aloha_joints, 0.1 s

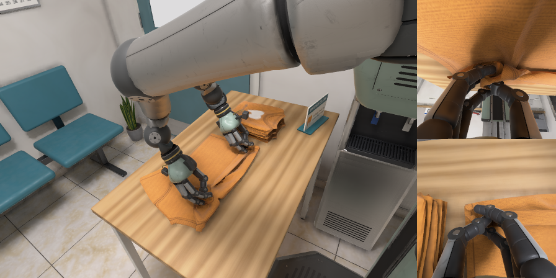R joints 71 0 -129 43 -76 38 39, 435 -128 36, -57 -4 -82, -6 100 0, 0, tips 0 0 141, 23 -12 140, 0 13 151, -23 -12 141. L joints 73 7 -127 52 -70 36 -132, 425 145 32, -58 -3 -82, 5 -100 0, 0, tips 0 5 141, 23 7 141, 0 -12 149, -23 12 141. Torso joints 866. Base. Camera 84 481 618, 52 -60 -61, -79 -60 -8
[1.267, 0.130, -2.225, 0.913, -1.229, 0.632, -2.303, 0.00, 0.000, 0.005, 0.141, 0.023, 0.007, 0.141, 0.000, -0.012, 0.149, -0.023, 0.012, 0.141, 1.243, 0.002, -2.255, 0.754, -1.322, 0.656, 0.680, 0.00, 0.000, 0.000, 0.141, 0.023, -0.012, 0.140, 0.000, 0.013, 0.151, -0.023, -0.012, 0.141, 0.866, 0.000, 0.000, 0.000]

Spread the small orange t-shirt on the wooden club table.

[1.271, 0.140, -2.216, 0.934, -1.230, 0.621, -2.293, 0.00, 0.000, -0.009, 0.133, 0.023, 0.008, 0.140, 0.000, 0.010, 0.139, -0.023, 0.013, 0.141, 1.248, 0.014, -2.241, 0.776, -1.323, 0.642, 0.689, 0.00, 0.000, 0.014, 0.132, 0.023, -0.012, 0.140, 0.000, -0.013, 0.139, -0.023, -0.012, 0.141, 0.866, 0.000, 0.000, 0.000]
